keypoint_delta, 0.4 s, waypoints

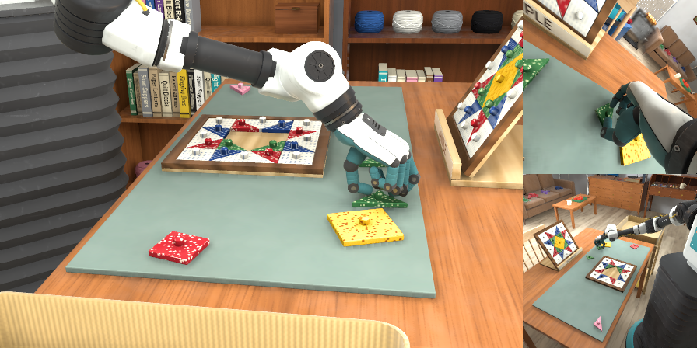R 168 395 824, 0 100 0, 97 0 -26, 11, tips 17 28 107, 18 65 108, 6 43 74, -9 40 66, -21 39 59. Base. Camera 414, -1 39 92, 100 3 0

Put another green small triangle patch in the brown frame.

R500506501505500498496500500t500501499i500500500m499500500r500500500l500500500 B500500500
